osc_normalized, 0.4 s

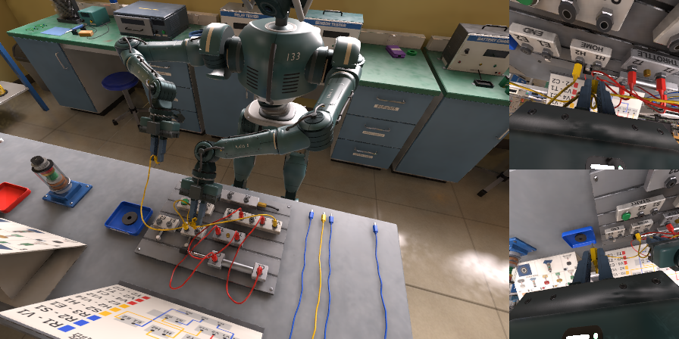R 423 -298 167, 60 0 -80, 0 100 0, 13. L 565 -113 89, 68 0 -73, 0 100 -1, 12. Base. Camera 860 141 710, -65 -17 -74, -27 96 1

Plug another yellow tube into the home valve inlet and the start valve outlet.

[0.000, 0.000, 0.000, 0.000, 0.000, 0.000, 1.00, -0.004, -0.003, -0.081, 0.015, -0.029, 0.002, 1.00, 0.000, 0.000, 0.000]
